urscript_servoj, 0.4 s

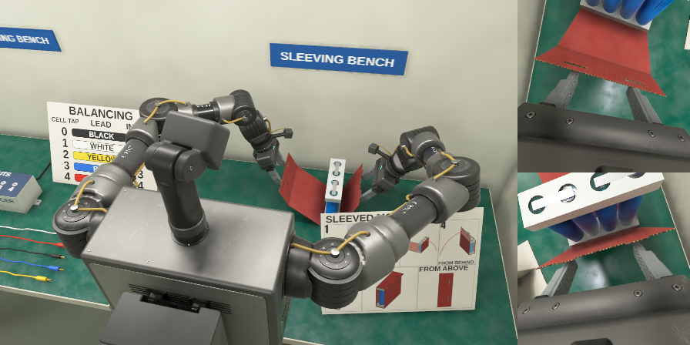R joints 87 43 -109 68 -50 36 -144, 612 -308 115, 2 58 -82, 100 -4 0, 87. L joints 88 4 -97 67 -61 9 -109, 603 -39 142, 4 -38 -93, -99 -10 0, 75. Torso joints 820. Base. Camera -385 -274 1185, 67 21 -71, 24 -97 -6
servoj([1.5261, 0.7487, -1.8938, 1.1856, -0.8813, 0.6252, -2.5087]) # right
rq_move(54) # right
servoj([1.5359, 0.0637, -1.6985, 1.1629, -1.0730, 0.1551, -1.9025]) # left
rq_move(81) # left
set_torso([0.820])
set_base([0.000, 0.000, 0.0000])

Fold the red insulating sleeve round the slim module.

servoj([1.3672, 0.7630, -1.7696, 1.1541, -0.7198, 0.7437, -2.4881]) # right
servoj([1.4656, 0.0830, -1.5719, 1.2033, -0.8816, 0.1370, -1.8955]) # left
rq_move(181) # left
set_base([0.000, 0.000, 0.0002])
